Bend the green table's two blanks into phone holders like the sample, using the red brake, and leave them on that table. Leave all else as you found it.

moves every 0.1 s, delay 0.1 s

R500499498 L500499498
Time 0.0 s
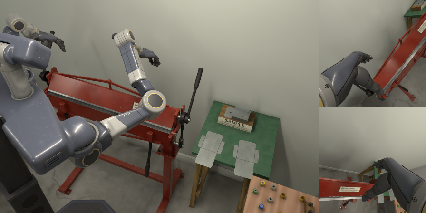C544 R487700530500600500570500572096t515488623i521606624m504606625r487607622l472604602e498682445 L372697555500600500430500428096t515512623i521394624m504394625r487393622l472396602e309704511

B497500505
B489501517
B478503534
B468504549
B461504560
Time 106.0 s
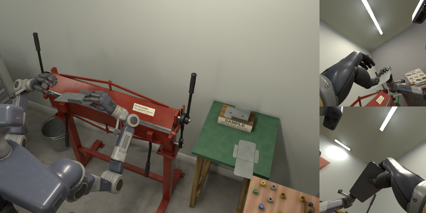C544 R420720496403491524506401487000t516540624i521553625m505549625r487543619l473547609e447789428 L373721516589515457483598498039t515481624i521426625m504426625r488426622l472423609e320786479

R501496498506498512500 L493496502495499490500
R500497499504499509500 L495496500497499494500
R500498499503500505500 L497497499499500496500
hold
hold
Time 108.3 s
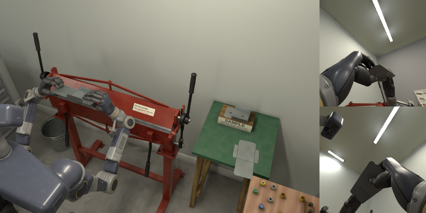C544 R420718495406474521521405479000t516541624i521553625m505549625r487542619l472547609e443790428 L386719510590498456493598480016t515470624i521437625m504440626r488442622l472437609e328793470

Rt501528486i499479489l501500500 L512499493t500496500i500505500m500506500r500505500l500505500
L507499495t500496500i500505500m500506500r500505500l500505500
L503499497t500496500i500505500m500506500l500505500
Lt500496500i500505500l500504500
Lt500496500i500505500
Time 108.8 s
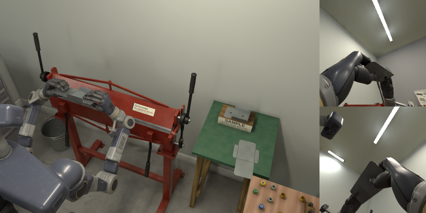C544 R420718495406474521521405479000t516541624i520553625m505549625r488542619l473548609e443790428 L391719508590498456493598480002t515464624i521444626m504448626r487448622l472445609e329793469

Lt500495500i500505500m500501499
Lt500497500
Lt501489496i499506497m501505498r500504500l500504500
Lt502478490i499512494m501509496
Lt504470484i499516491m501511494r501505497
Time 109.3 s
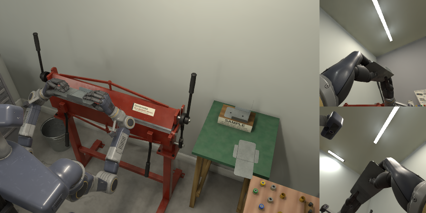C544 R420718495406474521521404479000t516541624i520553625m505549625r488541618l473547609e443790428 L391719508590498456493598480000t516460624i521449626m504449626r487450622l472449609e329793469

Rt500528486r502497498 Lr501506497
Lt503471485i499517492
Rm500493496r501500500 Lr501504498
R500499499499500499500t500527487r500501501 L500499499500501501500
R500498499497500497500 L500499499502501503500
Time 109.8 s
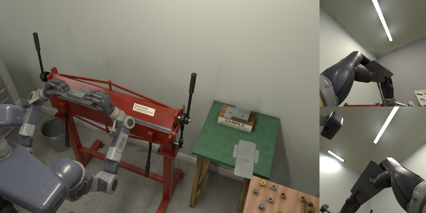C544 R420718495406475521521404480000t516541624i520553625m504547624r489541618l473547609e443790428 L391719508590498456493598480000t517459624i523449625m505450625r487452621l472451609e329793470

R501498498494500493500 L500498499504501505500
R501497498491501489500e516497495 L500497499505501507500
R500497498489502487500 L500498499505502509500e491489516
R500497498488502487500 L499498499505502510500
R500497499488502486500 L499497499506502510500
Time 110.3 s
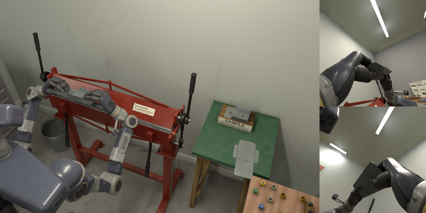C544 R420718495403495525504400495000t516541624i520552625m504548624r489543620l473547609e451788426 L391719508588512453480597488000t517459624i523449625m505450625r488452621l472451609e325788476

R500496499488502486500 L500497498506502509500t501470485m500509496r500502499
R501496498488503486500t499528487i500481491m501495497r500497498 L500497498506501509500
R500497498489503486500 L500497499506501510500
R500496499489504485500 L500498499507502510500
R500496499489504485500 L500499498507502510500
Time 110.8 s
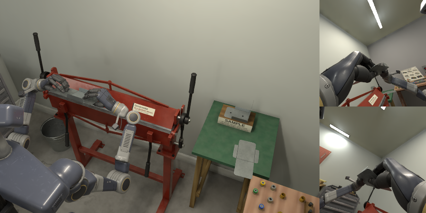C544 R420718495407526527478404518000t515540624i519551625m505549625r488544620l473547609e461782426 L391718508583531454464593499000t517459624i523448626m503450626r487453621l472451609e323781484

R499499499491503485500m500491495r502494497e524479502 L501500497507502512500t500472486m502512494
R498502500492501485500t500526488i500479490m500488493r503492496 L501502497508502514500m503515492
R497506501493499484500 L503505496509503515500t499475488i495523490
R496507501494498484500t500524490m502485492r502491495 L504509496509504516500m505517490
R494508501495497484500t499524490i499476489r500493496 L505510495510504517500
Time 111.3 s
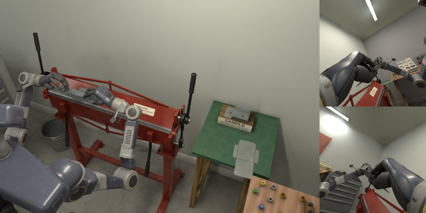C544 R421719496415545528463412530000t516541623i521557627m503554627r489547622l473547609e469776426 L390719509578546457452588507000t518458622i524440628m500445628r487452621l472451609e320776488

R492509500494495483500 L506511494511505519500t498475489i495527488m505520489
R491509500494494482500 L507511493511505520500t497476490r501501500
R491509500494494481500 L507511493511505521500
R491509501494495481500t497525490m496481490 L508511493511506521500t496477490i495529488m502520490e495470519
R490509501493495481500 L509512492511506522500m502521489r499500500
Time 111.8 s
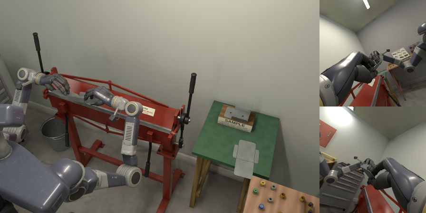C544 R421723496423559525450420533002t516540623i521557627m509557627r488544620l473547609e472772428 L391724509568562462438577516001t518458622i524439628m503444628r488453621l472451609e318771492

R489510501493495481500t503531485i499478490m497485493r500499500 L509513492511505522500m501519490
R488510501493495480500 L510513492511505522500t502472488i497527489m500517492r500502499
R488509502493495481500 L511513492510505522500
R487509502492495482500t502529487 L511513491510505522500
R486509502492495482500 L511513491510505522500
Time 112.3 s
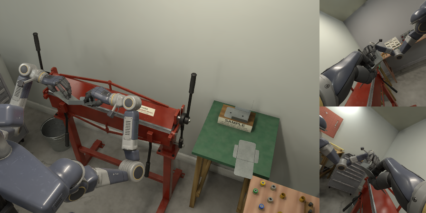C544 R421728497434573519436432536000t518542622i521558627m504554627r488543620l473547609e475765430 L391730509553578467425561525001t518458621i522438628m500445628r488454620l472451609e317764496

R486509501493496482500 L512513492509504521500
R486508501494497484500 L512511492508503520500
R487506501494497486500 L511509492507503518500
R487504501495497488500 L510507493507503515500
R488503501 L509506493506502513500
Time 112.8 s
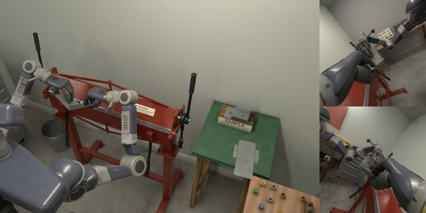C544 R420732498445582512426445538000t518542622i522557626m504554627r487545620l473547609e476760433 L392734508538588472417546531001t518458621i522440628m500445628r487453621l472451609e318759499

R489502500497498491500
hold
hold
R489502500496498491500 L509504494505502511500
R488504501495498489500 L510506493506502513500
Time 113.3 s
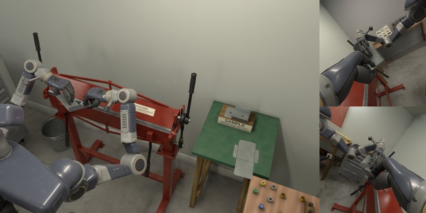C544 R419732498447584512425447538000t518542622i522557626m504554627r487545621l473547609e476759433 L393735508535590473416543532001t518458621i522440628m500445628r487453621l472451609e318758499

R487506502494498487500e502476512 L511509493507502517500e506477510
R486508502494497485500 L512512492508502519500e503471511
R486508502494497485500 L512511492508502519500e503472510
R486507501494498487500 L510510493507501517500e505474509
R488504501495499489500 L509508494506501514500e507477508
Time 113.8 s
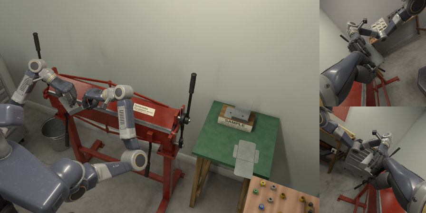C544 R418736499458590506418459540000t518541623i521555626m504553626r487546621l473547609e477754436 L394740507521595478411527536000t518459622i522442627m500446628r487452621l472451609e317752501

R489502500 L508505494505501512500
R490501500497498492500
L507502494504501509500
L507502495504501509500
hold
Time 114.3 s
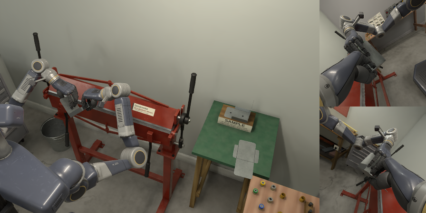C544 R417737499461592504416463540000t518541623i521555626m504553626r487546621l473547609e477753437 L395741507516597480410523537000t518459622i522442627m500446628r487452621l472451609e317750502

Rt501523491i499485494m500491496r501498499
R492500499498500495500t500508498i499495499m500497499r500499500 L506501495503500507500
R492500499499500497500t500499500i499501500m500501500r500501500l500501500 L506501495502499506500
R493500498500501500500t500499500i499502500m500503500r500502500l500502500 L505501495501499504500
R494499498502503504500t501500499i500504499m500505500r500504500l500504500 L505502496500498501500
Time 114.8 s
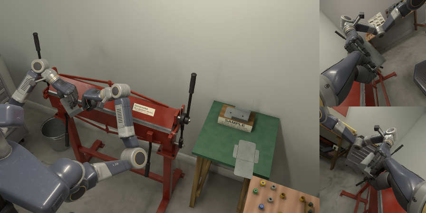C544 R417738499460591505417461541005t517535624i521555626m504553626r487547621l473548609e477755435 L395741507517596480410523536000t518459622i522444627m501447627r487452621l472451609e316751502

R498498497503504507500t501501499i500505500m501505500r500505500l499505500 L504502496500497499500
R503498495504504508500t500492500i500512500m501511499r499520500l499520501 L503501496499497498500t501471486i498519492m504511494
R511499492504504509500t498489500i500511500m500511499r499519501 L501501498499498498500
R519499490505504511500t498488501m499510500r501513500 L500500499500499499500
R524500488505505511500t498492500r501505500l501506499 Li503520491m501507496r500501500
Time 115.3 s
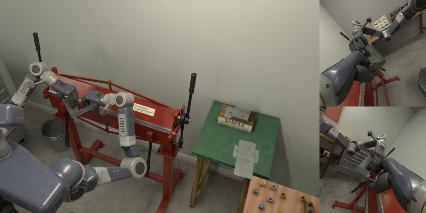C544 R420737497446582516429445544029t516523624i521568626m504566625r486567622l472568610e476767427 L396742506525594478410531531000t519455622i516446626m504453624r488455620l472451609e315756500

R526500487505505511500t499500500m500502500r501502500e498522476 Lt497476487i503521490m500503499
R527501486505506511500t500505500l500502500e497522475
R526503486504507510500
R524506485503510508500 Lt494476487r500501500
R523508484503512505500
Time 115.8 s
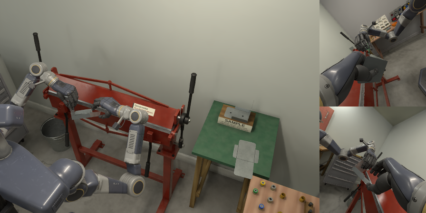C544 R434738491433568530448428546031t515523624i521570625m504570625r488569622l472572609e473780413 L396742506524595478410530531000t523454622i521446626m504453625r488456620l472451609e315755500

R522510483502515503500
R521513482500517502500
R520514482500517502500 Lt493476486i499521490m500503498
R520513483500517502500
R521513483500518502500
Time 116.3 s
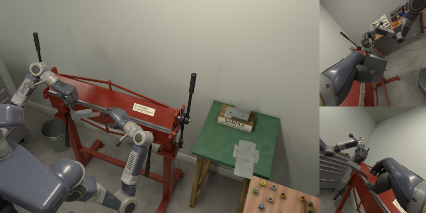C544 R446744483442563551468424557031t515524624i521570625m504570625r488569622l472572609e463792399 L396742506524595478410530531000t523454622i519445626m504453625r488456620l472451609e315755500

R521514482500518501500 Lt493477487i500522490m500502500
R520514482500518501500
R520513483500517502500
R519513484500516502500 Lt492476487i498521491m501503498
R517512485499515501500
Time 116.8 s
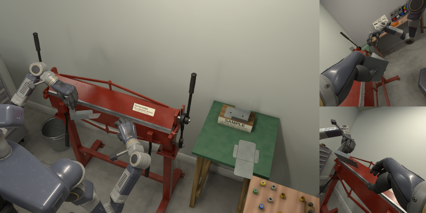C544 R459752474460561568492423564031t515524624i521570625m504570625r488569622l472572609e446801390 L396742506524595478410530531000t522454622i522445626m503452626r488456620l472451609e315755500

R513509488499512500500
R508505493500507500500 Lt491476487i498520491m500505498r501501499
R503502496500503500500
Lt491476487i499522490m501504498
R500499499500500500500 Li502525488m501503498
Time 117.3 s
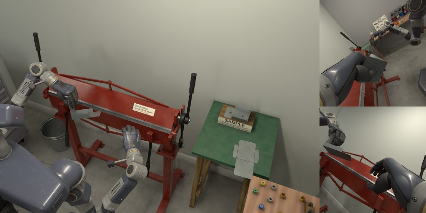C544 R464756470471561573503424565031t515524624i521570625m504570625r488569622l472572609e439802389 L396742506524595478410530531000t520454622i517445626m503452626r489457620l472451609e315755500

hold
Lt492476486i499521490m500505497
hold
R499500500 Li498520491m501504498
Li497518492
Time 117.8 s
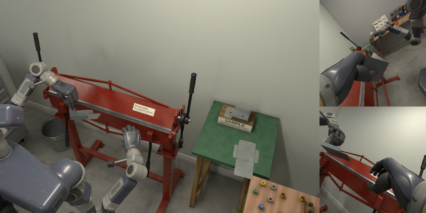C544 R464756470470561573503424565031t515524624i521570625m504570625r488569622l472572609e439802389 L396742506524595478410530531000t520455622i523445626m503451626r488455621l472451609e315755500

R499500500
Lt492475486i498520491m500505497r501504498
Lt495476487i502525488m500506497
Li500523489r500502499
Lt495474486i496516494m501505498r501506497 B501497497
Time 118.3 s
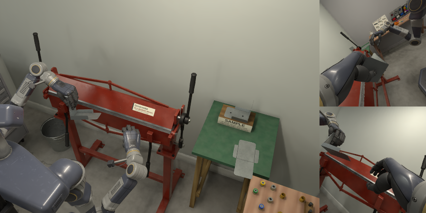C544 R464756471470561573503424565031t515524624i521570625m504570625r488569622l472572609e439802389 L396742506524595478410530531000t517456623i523446626m503450627r488453622l472451609e315755500

Li497517493m501504498r501506496 B503489486
Li498519492r501506496 B507476471
Lt497475486i499522490m500506497r501504497 B510464457
Lt498475486i501524489r501503498 B513454446
B514446437
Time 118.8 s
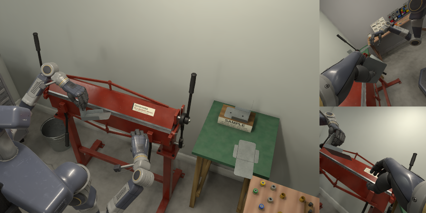C544 R483756459478561576509424564031t515524624i521570625m504570625r488569622l472572609e453802377 L419742501522595476413530540000t516456623i521445627m503449627r488454620l472451609e344755503

Lt498474486i498517493m501504498 B515442431
B515440429
B514442431
Lt499473486i495514494m500505497r501507496 B513446436
B512453443
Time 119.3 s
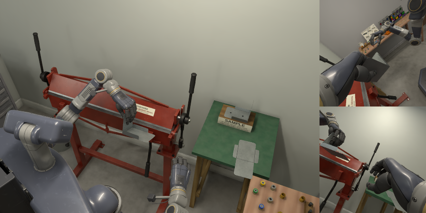C544 R529756419498561579526424560031t515524624i521570626m504570625r488569622l472572609e478802349 L478742477514595471426530561000t516456623i525445627m504449627r488451621l472451609e406755498

L497498500i496516493 B511461454
Lt500475486i498521491r501505497 B508473467
B504485482
hold
Lt501475486i499523490m501504498
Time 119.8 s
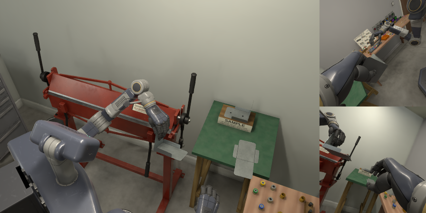C544 R548756395508561579533424555031t515524624i521570625m504570625r488569622l472572609e486802335 L505742458510595470435529570000t515455622i520443627m503449627r489453620l472451609e430755491

hold
hold
Lt501474486i498520492m501505498
hold
Lt501474486i497517493
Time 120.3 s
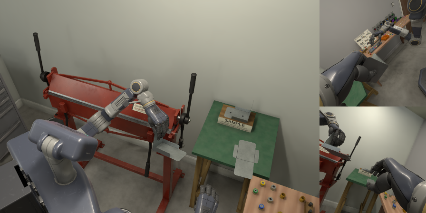C544 R547756396509561579533424556031t515524624i521570625m504570625r488569622l472572609e486802335 L504742459510595469435530570000t517456623i525445627m503449627r488452621l472451609e430755492

Lt500473485i494512495r501507496
hold
Li495516493
R500499499501501501500 L501500500500499500500i497521491m500505497r500504498
R501499499502502502500 L505501501501497500500
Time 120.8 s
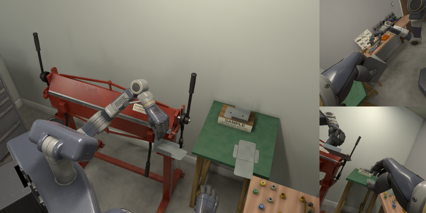C544 R547756396509561579533424556031t515524624i521570625m504570625r488569622l472572609e486802335 L504742459511595470435530570000t517455622i520444627m504449627r489454619l472451609e430755492

R503499499504505504500 L512502504502494501500t502475487i500523490
R506499499507508508500 L521504507504489501500t502475486i501524488m501503498r501503498
R508499498508510510500 L528506509505486501500i501523489m501503499
R509499498509511511500 L532507510506485501500i498519492
R509499498510511511500 L532508511506484502500t499474486i497517493
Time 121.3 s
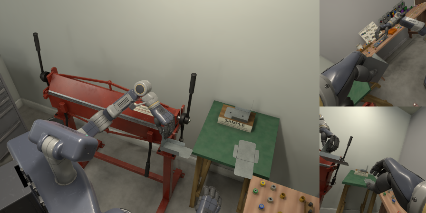C544 R551755395512554584550424542031t515524624i521570626m504570625r488569622l472572609e479803338 L515745463513597478423524559000t520455622i523445626m503450626r488454619l472451609e434752491

R509499498510511511500 L532510510506483502500i495514494m501504498e509489500
R508498498509512511500 L531511510506483501500
R508498499509512511500 L531512510506483501500t498475486i498522490r500502499
R508498499510512511500 L530514510506483501500m500505497
R509499499510511511500 L530515509506483502500i497521491
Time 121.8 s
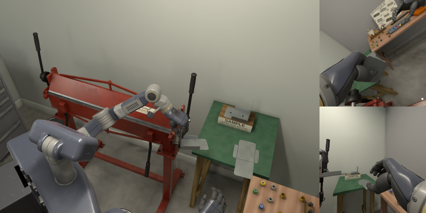C544 R556754395521541589572432515031t515524624i521570626m504570625r488569622l472572609e470804342 L533752470513599493407515534000t520454622i523444627m504450627r488455619l472451609e440748490

R509499499510511511500 L529517509506484502500i496517493r501504498
R508498498510512511500 L529518509506484501500m501504498
R508498498509512511500 L528520509507483501500
R508498499509511511500 L527521508507483501500t497475486i496519492
R509499499510511511500 L527522508506483501500e519494488
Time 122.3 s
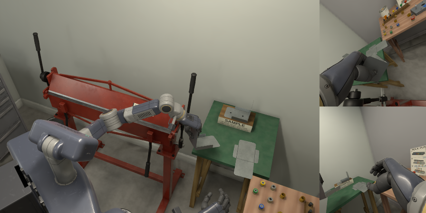C544 R562753395533531590585449487031t515524624i521570626m504570625r488569622l472572609e465803343 L549763476509599508400508505000t520454622i523444627m504450626r488454619l472451609e450745485

R508499500510512512500 L527523508506483502500
R508498499509512512500 L526522509506484502500i498522490m500505497
R508497499509512511500 L525521508506485501500
R509498499510512511500 L521518506506487501500
R509498499510512511500 L514512504504491500500i497519492m501503499
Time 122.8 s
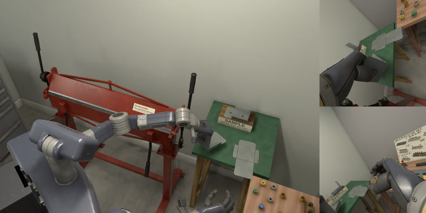C544 R567752395546523586588473460031t515524624i521570626m504570625r488569622l472572609e469804341 L563775481500598519403505476000t520455622i523444627m503450626r488455619l472451609e462742475

R508498499510511511500 L507506502502495500500
R508498499509511511500 L502501501501498500500
R507498499508510510500 Lt497475486i497520492m500505498
R504498499506507506500
R502498499503504503500
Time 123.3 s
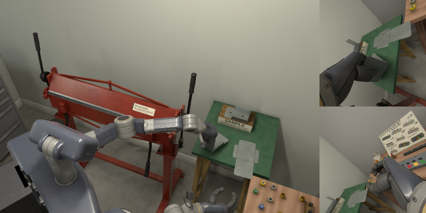C544 R573751394558519579581497441031t515524624i521570625m504570625r488569622l472572609e481803340 L566778482498598522405505470000t520454622i522444627m503450627r488454619l472451609e465741472

Lm501503498
hold
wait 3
L498498500
hold
Lt496475486i497520491m500505498
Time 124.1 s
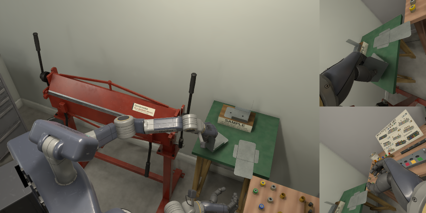C544 R573751394559519578580499439031t515524624i521570626m504570625r488569622l472572609e483803340 L566778482498598522405505470000t520454622i522444627m503450626r488454619l472451609e465741472

hold
Li496518492m501504498
Lt495473485i495514494m501503498r501507496
L499499500501499499500i495516493
L499501500501497499500i497520492m501504498r501505497
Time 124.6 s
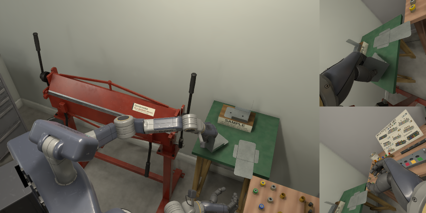C544 R573751394559519578580499439031t515524624i521570626m504570625r488569622l472572609e483803340 L566778482498598522405505470000t519455622i523444627m503450626r488454619l472451609e465742472

L499505500502496499500
L499509501503494498500t496475486i498522491
L499511501503493498500i497520491m500505497
L499510500503494498500
L499508500503495498500
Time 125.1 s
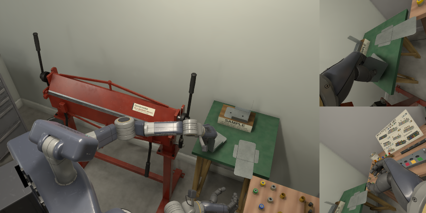C544 R573751394559519578580499439031t515524624i521570625m504570625r488569622l472572609e483803340 L566782483498597526409509460000t519455622i524444627m503450626r488454619l472451609e465744471

L499507500502497499500i496517493m501504498
L498505500
L498503500t496473485i495516494
L499502500
hold
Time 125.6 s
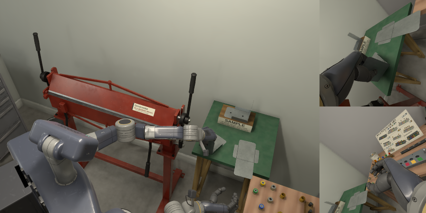C544 R573751394559519578580499439031t515524624i521570626m504570625r488569622l472572609e483803340 L566786483498596528410511457000t519455622i524444627m504449626r488453619l472451609e465746470

L499499500i496520491
hold
hold
R501501502501501503500 Lt498479489i498516493r501504498
R503502505502501506500 Lt498492496i499506498m500502499r500501499
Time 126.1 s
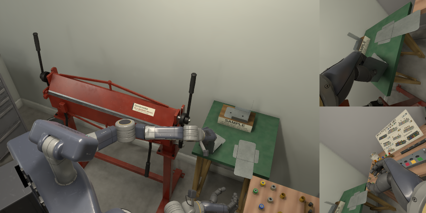C544 R573751394559519578579500439031t515524624i521570626m504570625r488569622l472572609e484803340 L566787483498596528410511457000t519455622i522444627m504449626r488454619l472451609e465746470

R507504509503502510500 Lt500501500i500499500m500499500r500499500l500499500
R510506512505503514500e542489502 Lt500502500i500498500m500498500r500498500l500498500
R511507515505504517500 Lt500502500i500497500m500497500r500497500l500496500
R512507515505504518500 Lt499503500i500496500m500496500r500496500l500495500
R512507516505504518500 L498495500t498514501i500491499m500489499r500490501l499485500
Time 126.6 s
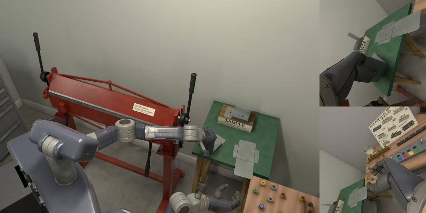C544 R579755400558528577573524436031t515524624i521570626m504570625r488569622l472572609e504797342 L566786483498596528410511457000t519458623i522441627m504447626r488451619l472448609e465746470

R512508515505504518500 L498490500t497516501i499490499m500484500r500486502l500485500
R512508515505504517500 L499481500t497512501i499493499m500488499r500488501e502488501
R513508515506504517500 L499473499i499498500r499490501l501493500
R513508515506504517500 L498469499m500499500r499494501
R512509515506504517500 L498469500r500496501l500498500
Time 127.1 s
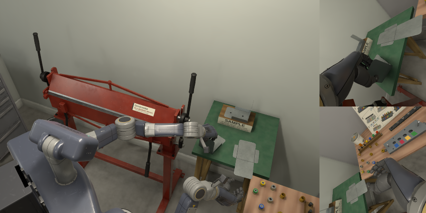C544 R586760409553538576555553435031t515524624i521570626m504570625r488569622l472572609e518788351 L566777483499596528410511457027t516474624i521431626m504431625r488434621l473430609e466740471

R511511515507504516500 L496470500498500497500
R510513515508504514500 L493472499496500495500
R509515515510504512500 L488475499494500492500
R508517516511505511500e501498507 L484478499492500488500e479505522
R507519515512505510500 L481481499490499486500
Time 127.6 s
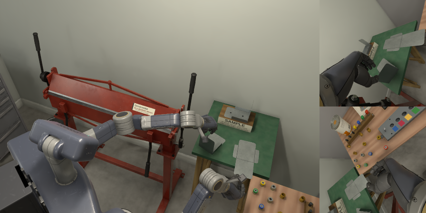C544 R592768418547540578532575442031t515524624i521570626m504570625r488569622l472572609e522784358 L563762482508597521412517457027t515474624i521432626m504431626r488431622l472429609e460739478

R507521515513505509500 L481481498489499485500
R506524515514506508500 L481482498489500485500
R505526515515507506500 L480482498489500485500
R504527516516507505500 L480482498489500485500
R504528516516508504500 L480482498489500485500
